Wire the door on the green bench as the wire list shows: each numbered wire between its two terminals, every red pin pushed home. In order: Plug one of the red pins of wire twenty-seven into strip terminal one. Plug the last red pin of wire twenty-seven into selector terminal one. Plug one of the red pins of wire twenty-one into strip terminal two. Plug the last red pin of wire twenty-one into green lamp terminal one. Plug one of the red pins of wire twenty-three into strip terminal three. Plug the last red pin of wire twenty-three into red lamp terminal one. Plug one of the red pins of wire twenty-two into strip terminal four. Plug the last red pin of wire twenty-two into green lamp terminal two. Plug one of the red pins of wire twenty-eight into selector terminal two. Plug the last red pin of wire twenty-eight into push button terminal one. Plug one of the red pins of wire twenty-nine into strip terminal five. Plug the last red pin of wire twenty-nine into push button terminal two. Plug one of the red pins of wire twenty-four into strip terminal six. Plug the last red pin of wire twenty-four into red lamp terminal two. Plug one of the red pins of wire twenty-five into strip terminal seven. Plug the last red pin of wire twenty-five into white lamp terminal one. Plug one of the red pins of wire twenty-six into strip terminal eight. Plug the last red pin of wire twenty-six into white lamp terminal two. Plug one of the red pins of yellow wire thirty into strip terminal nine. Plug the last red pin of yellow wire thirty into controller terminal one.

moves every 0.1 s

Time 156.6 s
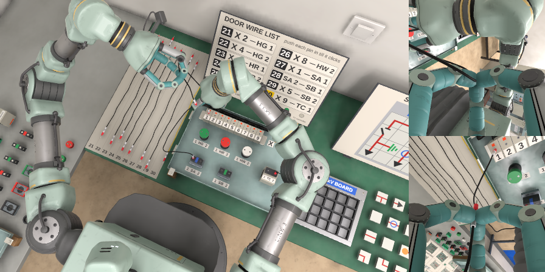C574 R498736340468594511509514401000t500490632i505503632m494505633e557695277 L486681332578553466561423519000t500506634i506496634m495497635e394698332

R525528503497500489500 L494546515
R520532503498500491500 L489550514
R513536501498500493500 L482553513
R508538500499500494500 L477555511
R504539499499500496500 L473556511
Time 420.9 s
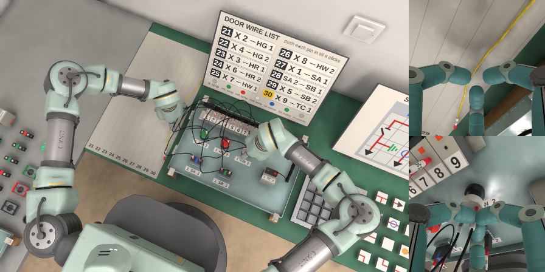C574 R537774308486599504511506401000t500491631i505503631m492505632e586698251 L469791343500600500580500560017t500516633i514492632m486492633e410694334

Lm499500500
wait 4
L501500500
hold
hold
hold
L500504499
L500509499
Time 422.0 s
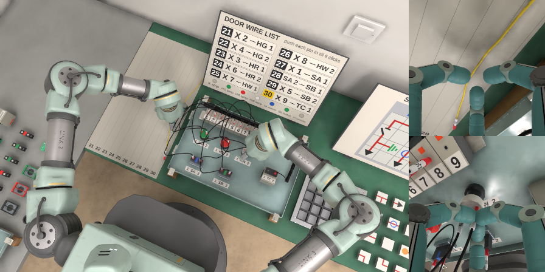C574 R537774308486599504511506401000t500491631i505503631m492505632e586698251 L469791343500600500580500560018t500517633i515492632m486492633e411694334

L500513499
L500513500
L500512500
L500511500
L500508500
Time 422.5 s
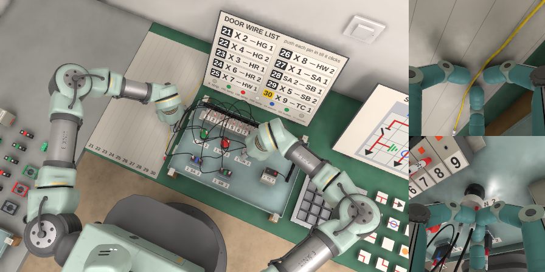C574 R537774308486599504511506401000t500491631i505503631m492505632e586698251 L469797343500600500580500560018t500517633i515492632m486492633e412698334

hold
Lt500501500
Lt500496500i497502500m503502500
Li496502500m504502500
Lt500496501
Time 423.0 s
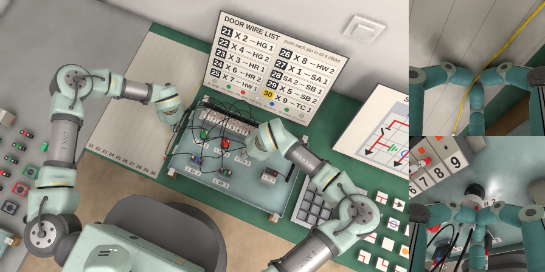C574 R537774308486599504511506401000t500491631i505503631m492505632e586698251 L469797343500600500580500560010t500513632i512493632m489493632e412699334

Lt500496501i496502501m504502501
Lt500496501i497502501m503502501
Lt500496501i496502501m504502501
Lt500496500i496502500m504502500
Lt500495500i496503500m504503500
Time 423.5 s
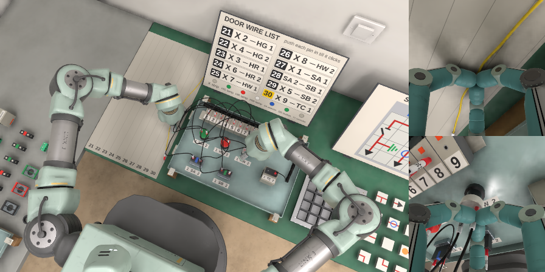C574 R537774308486599504511506401000t500491631i505503631m492505632e586698251 L469797343500600500580500560000t500507633i507495633m493496633e412699334

Lt500495500i496503500m504503500
Lt500499500i495503500m505503500
Lt500497498i497502498m503502498
Lt500494496i494504495m506504495
L499502499
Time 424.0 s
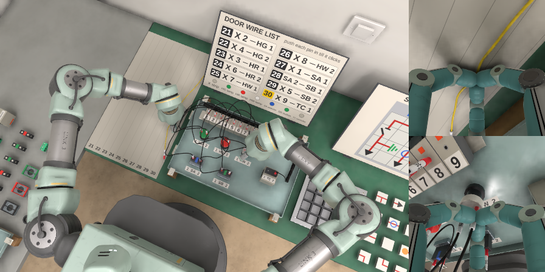C574 R537774308486599504511506401000t500491631i505503631m492505632e586698251 L470797343500600500580500560000t500507634i506496634m494496634e412698334

L496494500
L493484501
L489474504
L487468506
L482462508500502500500m507504495
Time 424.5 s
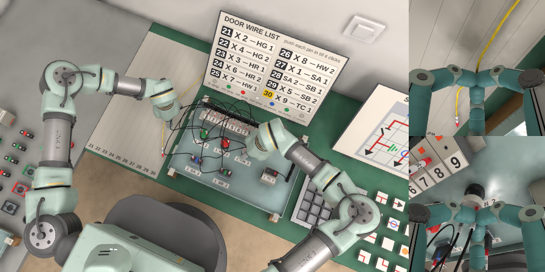C574 R537774308486599504511506401000t500491631i505503631m492505632e586698251 L465789344500600500580500560000t500506634i506496634m493496634e408693334

L481456510500504500500
L485450511500509500500
L492447512500514500500
L499448511500517501500
L502452510500518501500
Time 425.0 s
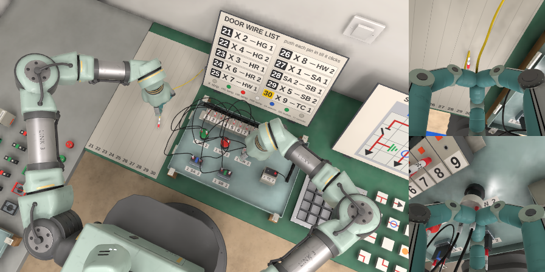C574 R537774308486599504511505401000t500491631i505503631m492505632e586698251 L461767350500600500589500545000t500506634i506496634m493497634e399680331

L503461507500515501500
L503470506500512500500
L502482503499507500500
hold
L500498500
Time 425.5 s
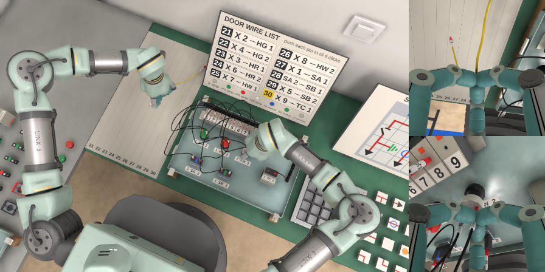C574 R537774308486599504511506401000t500491631i505503631m492505632e586698251 L462757351500600500595500532000t500506634i506496634m493497634e400673329

hold
hold
hold
hold
hold
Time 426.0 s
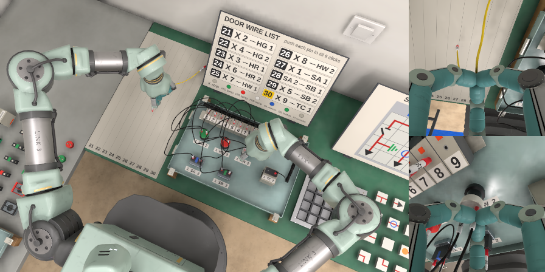C574 R537774308486599504511505401000t500491631i505503631m492505632e586698251 L462757351500600500595500532000t500506634i506496634m493497634e400673329

hold
hold
hold
hold
hold
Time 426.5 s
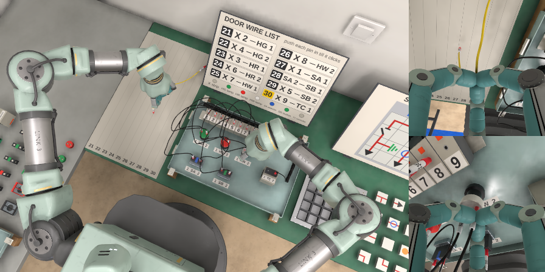C574 R537774308486599504511505401000t500491631i505503631m492505632e586698251 L462757351500600500595500532000t500506634i506496634m493497634e400673329

hold
hold
hold
hold
hold
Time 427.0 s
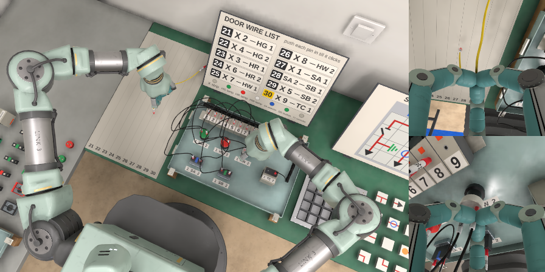C574 R537774308486599504511505401000t500491631i505503631m492505632e586698251 L462757351500600500595500532000t500506634i506496634m493497634e400673329

hold
hold
hold
R500505498t500511492i486492488m516490487 L501487499499501497500
R500500498t500502499i497498499m504498499 L503473499498501493500
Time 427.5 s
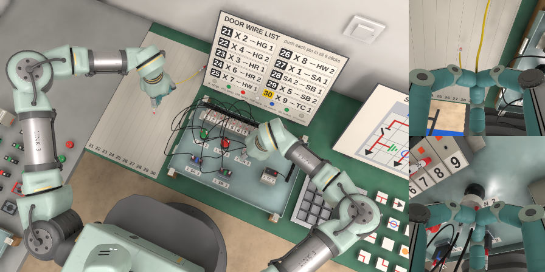C574 R537774308486599504511505401000t500490632i505503631m492505632e586698251 L462755351502600499595499531000t500506634i506496634m493497634e399673329

R500498498t500499500i501500500m499500500 L504455499497501489500
Rt500497500i502501500m498501500 L504444498495501486500e478484490
Rt500496500i504502500m497501500 L504437496494502484500
R499496498t500500499i500501500m500499500 L505433496494502483500
R500486498t500494500i507505500m494503500 L506433495494502483500
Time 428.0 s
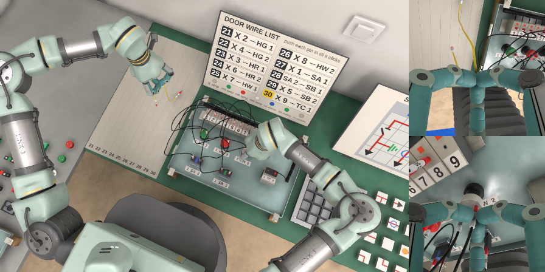C574 R537773308487599503511505401005t500487631i507504631m490506632e586698251 L465730351524597491593480530000t500506634i506496634m494497634e389666325

R501474499t500486501i515509501m487507500 L506433497494502483500
R502463499t500480504i522512505m480511504 L506434496494502483500
R502460498500500501500t500480510i525514515m477513514 L507434496494502483500
R502464498t500479513i521512514m481511513 L510435493494502483500
R502471497501500502500m488507509 L513437490494502484500e503490496
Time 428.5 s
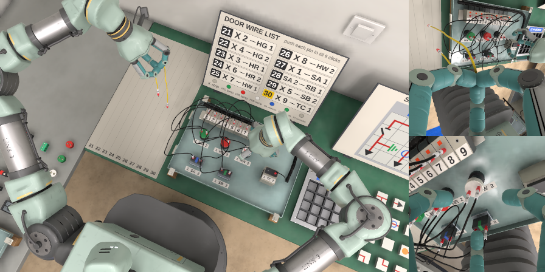C574 R538758308486599503511505401070t500457644i538522646m463522645e587690249 L469701349547586482586459530000t500506634i506496634m494497634e383662321

R502477498m495503502 L518440485494502484500e506489497
R502479498501500502500 L523442480494502485500
R502480498501500502500m499500500 L528447475494502486500
R503481498501500502500 L532451471495502487500
R502481497501500502500 L536458466496502488500
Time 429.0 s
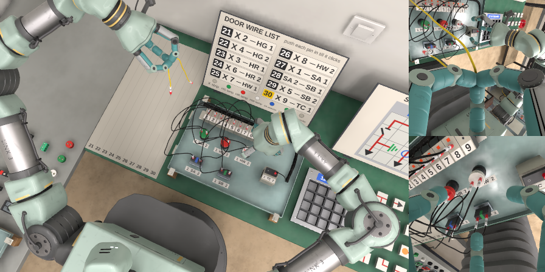C574 R539750308483598505511507401077t500453646i541523647m459523647e588685246 L481676340564572473576444532000t500506634i506496634m494497634e386657320

R502481497501500503500 L539462463496501489500
R502480498 L540467462496501490500
R503480498501500503500 L539470463497501490500
R503480498501500502500 L536474465497501491500e519491500
R502481498501500502500 L533476468497501492500e519491499
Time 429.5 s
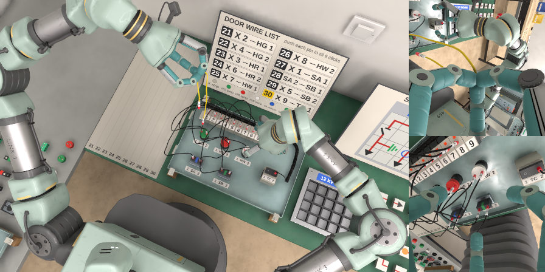C574 R540741307479598506510509401078t500453646i541523647m459523647e589682243 L498662324573561469568435534000t500506634i506496634m494497634e393654320

R501480498502500502500 L528479472498501494500e518492499
R501480498502500503500 L524482476498500495500
R501480498 L519485480499500495500
R501480498501500503500 L516487484499500496500
R499480499502500503500 L511490488499500497500
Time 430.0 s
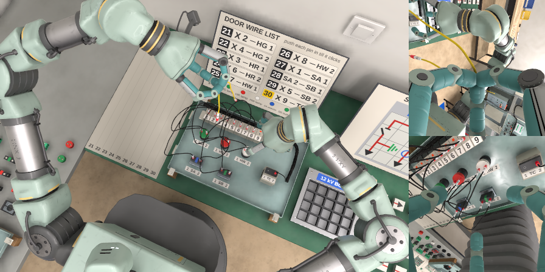C574 R541733307475597509510511401078t500453646i541523647m459523647e590679241 L508655315577554467564431535000t500506634i506496634m494497634e399650319

R497480500502500504500 L507493491499500498500
R494477502503500506500 L504496494
R490473505504500508500
R481466510506500512500
R473462514508500515500t500504499i496498498m504498499
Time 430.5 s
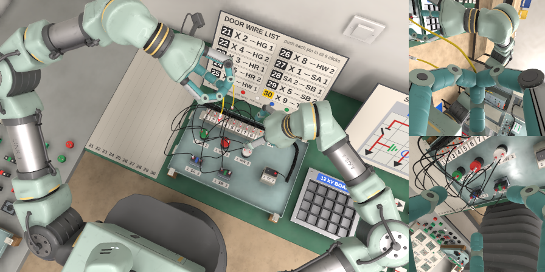C574 R536721310464592514508519402077t500453646i540523647m459523647e590677239 L510654313578553466563431536000t500506634i506496634m494497634e401650319

R466465517509500517500t500510493i490494489m511494490
R463474518508501516500t500512489i490494489m510494489
R465488516506501513500t500512488i490494489m510494488
R470498513504500508500t500510496i493496499m506497499
R480503507502500504500t500497503i499499497m501500497
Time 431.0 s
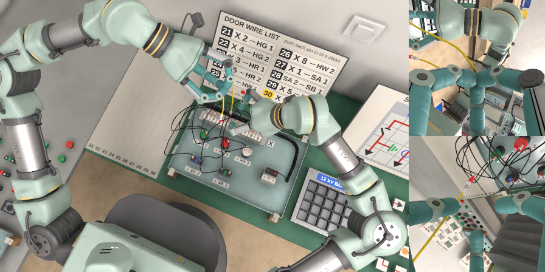C574 R521713317447582523503529404044t500471635i526515635m473515635e588681244 L510654313578553466563431536000t500506634i506496634m494497634e400650319

Rt500496501i499500498m501500498
Rt500498496
Rt500504496i499499499m502499499
Rt500508497i489494494m511493494
Rt500501500i501500500m500499500
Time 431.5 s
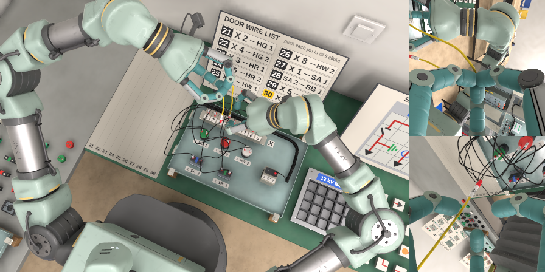C574 R520714318446581524502529404035t500472633i521512630m479512630e588682246 L510654313578553466563431536000t500506634i506496634m494497634e400650319

Rt500500499i503502501m497502501
Rt500498500
R500499499m497502501 L498499498
hold
hold
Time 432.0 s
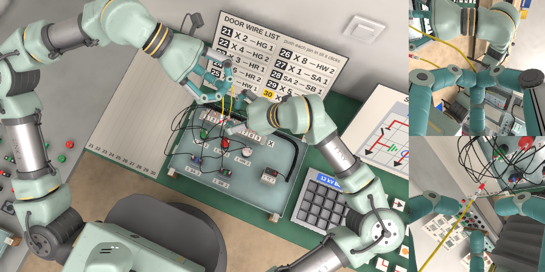C574 R520714318446581524502529404044t500470633i526515632m474515632e588682246 L510654313578553466563431536000t500506634i506496634m494497634e400650319

hold
hold
hold
hold
hold
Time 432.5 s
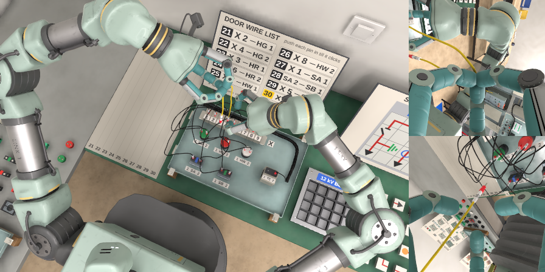C574 R520714318446581524502529404044t500470633i526515632m474515632e588682245 L510654313578553466563431536000t500506634i506496634m494497634e400650319

hold
hold
hold
hold
hold
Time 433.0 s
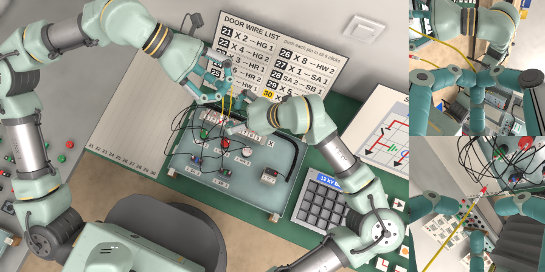C574 R520714318446581524502529404044t500470633i526515632m474515632e588682245 L510654313578553466563431536000t500506634i506496634m494497634e400650319

hold
hold
R496509500502500501500t500502500i497498500m503498500
R493518502503500501500t500503500i496498500m504498500
R490522503t500505500i496498500m504498500
R489519505502500500500t500506498i494497497m506497497
